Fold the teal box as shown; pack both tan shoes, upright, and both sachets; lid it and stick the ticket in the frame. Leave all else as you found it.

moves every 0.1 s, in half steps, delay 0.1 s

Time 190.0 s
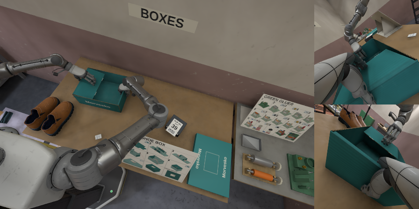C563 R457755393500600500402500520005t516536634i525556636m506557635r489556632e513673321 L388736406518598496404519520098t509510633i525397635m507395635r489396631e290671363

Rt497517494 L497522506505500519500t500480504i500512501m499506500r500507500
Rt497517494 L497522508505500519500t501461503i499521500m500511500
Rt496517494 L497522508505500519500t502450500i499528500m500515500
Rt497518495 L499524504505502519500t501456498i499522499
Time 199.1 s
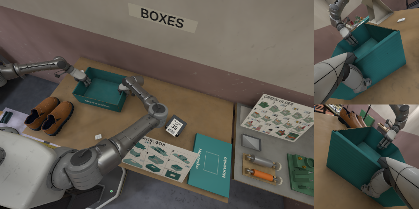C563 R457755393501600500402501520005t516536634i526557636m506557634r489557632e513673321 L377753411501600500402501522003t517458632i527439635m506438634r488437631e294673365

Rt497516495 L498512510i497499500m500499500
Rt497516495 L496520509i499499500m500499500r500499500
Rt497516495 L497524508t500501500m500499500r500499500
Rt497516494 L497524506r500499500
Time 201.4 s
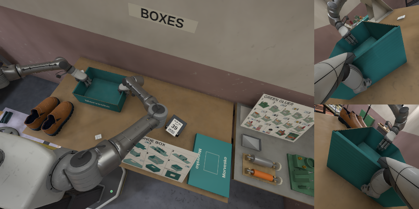C563 R457755393501600500402501520005t516536634i526557636m506557634r489557632e513673322 L377755412500600502403500523003t517458632i525439634m507438634r488438631e296675365

Rt496516495 Lt504466481
Rt496516494 Lt504466481
Rt496516494 Lt504466481
Rt496516494 Lt503469485i497519491m499508496r501505498
Rt496516495 Lt501485495i498509497m500504499r500502499
Rt496516495 Lt500500499i499500500m501500500r499500500
Rt496516495 L491540502t500500499i496499500m500499500r499499500
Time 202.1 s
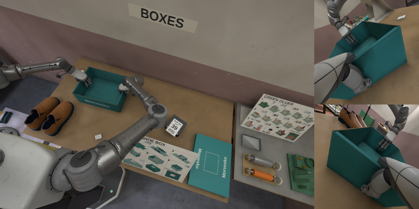C563 R457755393501600500402501520005t516536634i526557636m506557634r489557632e512673322 L378755412500600502403500523004t517459632i527439634m507438634r488438631e297675365

Rt496516494 Lt500500499i499499500m500499500r500499500
Rt496516494 Lt500499500m499499500r500498500
Rt496516494 Lt500501500i500498500m500498500r500498500
Rt496516495 Lt500501500i500497500m500497500r500497500
Rt496516495 Lm500498500r500498500
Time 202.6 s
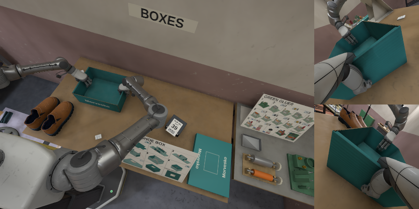C563 R457755393501600500402501520005t516536634i526557636m506557634r489557632e512673322 L378755412500600502403500523009t517462632i525437635m507436634r488436631e297675365

Rt496516495 Li500499500
Rt496516494
Rt496516494
Rt496516494
Rt496516494
Rt496516495
Rt496516495
Rt496516495
Rt496514496i498493498 Lt500502500i500498500m500498500r500498500
Rt498506498i499497499m500498499r500499499 L491528504496502499500t499507501i500493500m500494500r500492500
Rt500500499i500500499m500501500r500501500 L493510507t498511502i500489501m500490501r501489500
R504498501500504500500t500499500i500501500 L493482507t498514502i500487501m500488501r501488500
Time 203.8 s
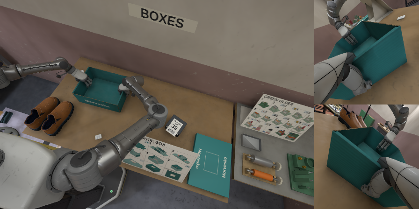C563 R457755393501600500402501520005t516536634i526558636m506557634r489557632e513673322 L378755412500600501403500523015t516464632i525433635m507433634r488432631e297675365

R509484496500508502500i500501500m500501500r500501500 L495448505t498514501i500488500m500487501r501488500e477454506
R507456493t500499500i500501500m500501500r500501500 L500422502t498513500i500488500m500488500r500489500e474442507
R503430494t500499500i500502500m500502500r500502500 L498416500t498511500i500489500m500489500r500490500e478442508
R500416500500502500500t499495500i500506500m500507500r500506500 L497418504
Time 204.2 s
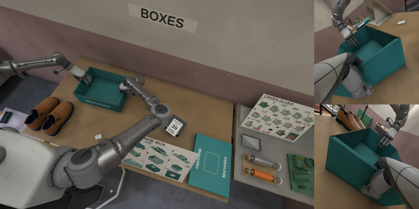C563 R458750393500600500403500524009t516534634i526559636m506559635r489559632e517669319 L377744413500600501403500524047t513481634i525418635m507417635r489416631e293668366

R497416504t499492500i500512500m500511500r500512499 L496422509
R500418502t498490500i499514500m500513501r500510499 L490436521498494500500
R504418501t498490500i499514500m500513501r500513500e533444476 L483454538498482498500
R521424488498508500500t498490500i499512500m500512501r500512500e544440457 L476476551499474496500
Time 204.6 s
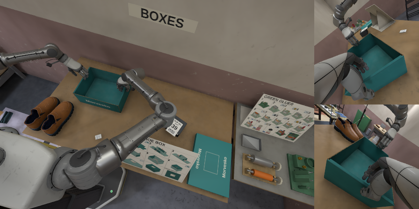C563 R458730392500600501403500525027t515527634i526570636m506570635r488569631e521659318 L376726414500600501402500522061t512488634i525410635m507410635r489410631e289659366

R540432473498520500500t499494500m500508500r500511500e560444428 L468490561501468496500
R554440459500528502500t500498500e566448408 L468498563501466496500
R566452449500532502500t500501500e567446392 L468502565501464494500
R573458444498534500500 L467502567503464494500
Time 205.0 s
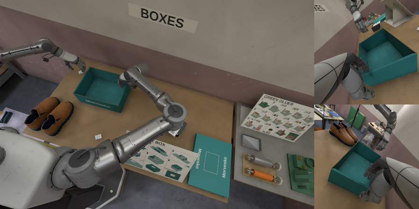C563 R467714386500600501407500537047t513518634i525582636m506581636r488582631e531647308 L370722425503600500400503499061t512488634i525410635m507410635r489410631e287656366

R573458446498534500500t500501500 L465502569503464496500e492482499
R573456446498534502500 L465502571501464496500
R573458446498534502500 L465504571501464496500
R549472464498524500500 L468508565503464496500
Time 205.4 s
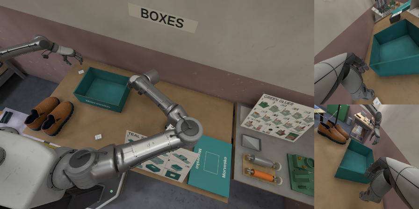C563 R483703373500600501420500560046t513519634i525582636m506582636r488582631e540636287 L363721439507600502404507472061t512488634i525410635m507410635r489410631e286656366

R517492487 L470512562503466496500
L474534554503472496500
L477558547502482498500
L484576532502490500500
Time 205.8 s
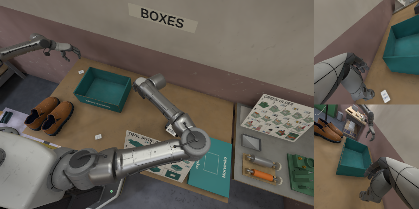C563 R490699368500600500427500569046t513519634i525582636m506582636r488582631e543631278 L357723451509599505414510449061t512488634i525410635m507410635r489410631e288658366

L493586517
L496592509e518532501
L496592509
L496566511
